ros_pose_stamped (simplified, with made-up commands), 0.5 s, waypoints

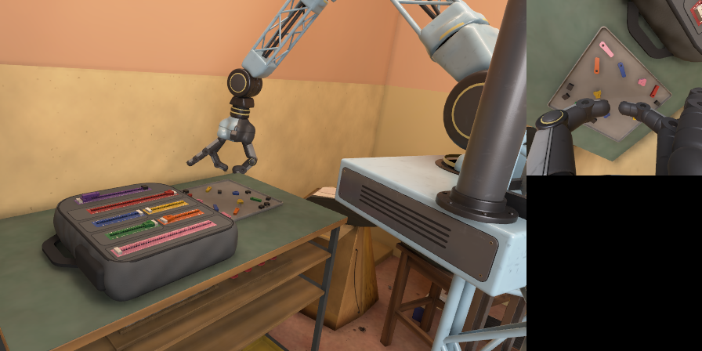R 698 234 846, 6 8 -99, 51 86 10, 12, tips 0 -19 158, 30 123 159, 0 17 160, -30 119 162. Base. Camera -306 629 1184, 85 -44 -30, -43 -90 9
pose: {position: {x: 0.6975, y: 0.2341, z: 0.8458}, orientation: {x: 0.263, y: 0.963, z: 0.048, w: 0.016}}
gripper: {position: 0.0123}
thumb: {thumb_x: 0.0000, thumb_y: -0.0188, thumb_z: 0.1579}
index: {index_x: 0.0303, index_y: 0.1225, index_z: 0.1590}
middle: {middle_x: 0.0000, middle_y: 0.0168, middle_z: 0.1599}
ring: {ring_x: -0.0303, ring_y: 0.1192, ring_z: 0.1618}
base: {forward: 0.0000, left: 0.0000, turn_left: 0.000}

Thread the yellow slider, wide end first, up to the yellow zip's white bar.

pose: {position: {x: 0.7130, y: 0.1837, z: 0.7663}, orientation: {x: 0.185, y: 0.982, z: 0.048, w: 0.011}}
gripper: {position: 0.0125}
thumb: {thumb_x: 0.0000, thumb_y: -0.0188, thumb_z: 0.1575}
index: {index_x: 0.0303, index_y: 0.1253, index_z: 0.1563}
middle: {middle_x: 0.0000, middle_y: 0.0172, middle_z: 0.1598}
ring: {ring_x: -0.0303, ring_y: 0.1204, ring_z: 0.1602}
base: {forward: 0.0002, left: 0.0000, turn_left: 0.000}
